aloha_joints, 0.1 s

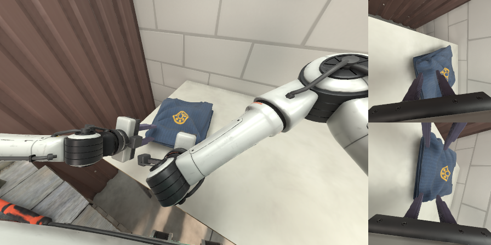R joints 99 -5 -111 119 -129 101 47, 419 26 113, 76 -9 -64, 63 -12 77, 43. L joints 82 69 -103 144 22 -63 -9, 453 190 109, 74 -20 -65, 64 -12 76, 43. Torso joints 333. Base. Head 8 46. Camera 150 11 503, 69 10 -72, 14 -99 0
[1.423, 1.204, -1.800, 2.512, 0.378, -1.091, -0.150, 0.34, 1.735, -0.095, -1.939, 2.069, -2.258, 1.760, 0.813, 0.33, 0.333, 0.000, 0.000, 0.000, 0.141, 0.799]

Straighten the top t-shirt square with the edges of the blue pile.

[1.513, 1.228, -1.753, 2.503, 0.583, -1.088, -0.243, 0.34, 1.773, -0.043, -1.871, 2.083, -2.189, 1.744, 0.749, 0.35, 0.333, 0.000, 0.000, 0.000, 0.142, 0.799]
